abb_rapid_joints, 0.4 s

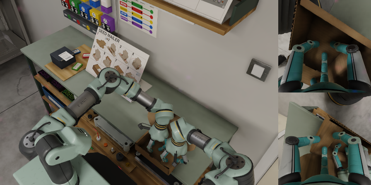R joints 100 21 -114 103 -107 78 145, 469 -68 65, 1 4 -100, -2 100 4, 42, tips 0 -22 137, 28 17 147, -28 16 147. L joints 97 11 -123 84 -88 76 100, 476 47 21, -19 0 -98, 50 86 -10, 34, tips 0 25 147, 22 -12 146, -22 -13 147. Torso joints 330. Base. Camera -66 -347 1106, 51 47 -72, 68 -73 0
T_ROB_R: MoveAbsJ [99.6,21.5,-114.0,102.6,-107.0,77.5,145.2], vmax, fine, tool0;
T_ROB_R: g_MoveTo 41.8;
T_ROB_R: Set_thumb [0.0,-21.6,136.5];
T_ROB_R: Set_index [28.2,16.8,146.6];
T_ROB_R: Set_middle [-28.2,15.9,146.6];
T_ROB_L: MoveAbsJ [97.3,11.1,-122.6,84.1,-88.4,76.3,100.3], vmax, fine, tool0;
T_ROB_L: g_MoveTo 34.5;
T_ROB_L: Set_thumb [0.0,25.5,146.6];
T_ROB_L: Set_index [21.6,-12.1,146.4];
T_ROB_L: Set_middle [-21.8,-13.1,146.8];
Set_torso [330.4];
Set_base [0.0,0.0,0.0];

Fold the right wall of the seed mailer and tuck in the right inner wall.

T_ROB_R: MoveAbsJ [97.3,20.1,-116.5,100.8,-109.0,77.1,145.1], vmax, fine, tool0;
T_ROB_R: g_MoveTo 44.1;
T_ROB_R: Set_thumb [0.0,-38.5,146.5];
T_ROB_R: Set_index [22.3,13.2,146.8];
T_ROB_R: Set_middle [-21.9,12.4,146.7];
T_ROB_L: MoveAbsJ [96.3,11.0,-122.8,82.7,-87.9,76.7,99.1], vmax, fine, tool0;
T_ROB_L: g_MoveTo 41.1;
T_ROB_L: Set_thumb [0.0,30.9,148.7];
T_ROB_L: Set_index [22.0,-12.2,146.5];
T_ROB_L: Set_middle [-26.8,-12.2,147.8];
Set_torso [329.1];
Set_base [0.1,-0.1,0.0];
